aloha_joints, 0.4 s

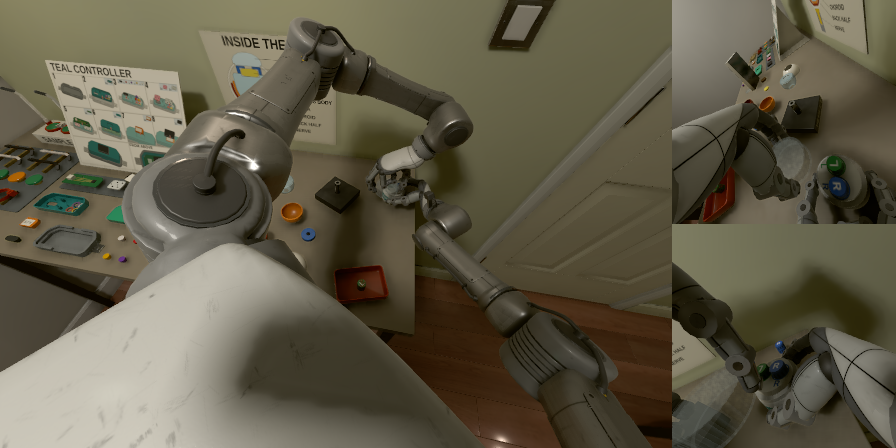R joints 58 -7 -79 49 40 -4 91, 617 365 27, -28 83 -47, 95 32 0, 65, tips 11 6 134, 26 87 135, 7 88 135, -11 47 60. L joints 76 59 -91 80 -87 104 -4, 549 357 101, -1 0 -100, 77 -63 -1, 59, tips 12 -11 134, 26 -86 135, 7 -86 135, -11 -47 60. Torso joints 834. Base. Head 50 54. Camera 103 59 627, 37 45 -81, 77 -64 0
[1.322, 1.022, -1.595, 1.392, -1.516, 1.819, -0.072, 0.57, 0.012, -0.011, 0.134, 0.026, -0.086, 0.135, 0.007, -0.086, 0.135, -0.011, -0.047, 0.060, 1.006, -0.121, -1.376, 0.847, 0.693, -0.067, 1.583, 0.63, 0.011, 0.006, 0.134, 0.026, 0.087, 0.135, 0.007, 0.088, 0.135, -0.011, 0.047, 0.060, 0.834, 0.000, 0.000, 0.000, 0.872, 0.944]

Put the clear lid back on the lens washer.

[1.308, 0.910, -1.569, 1.037, -1.431, 1.860, -0.054, 0.43, 0.012, -0.025, 0.133, 0.025, -0.079, 0.134, 0.006, -0.079, 0.134, -0.011, -0.046, 0.060, 1.005, -0.122, -1.377, 0.843, 0.694, -0.063, 1.582, 0.48, 0.012, 0.024, 0.133, 0.024, 0.079, 0.134, 0.006, 0.079, 0.134, -0.011, 0.046, 0.060, 0.834, 0.000, 0.000, 0.000, 0.872, 0.944]
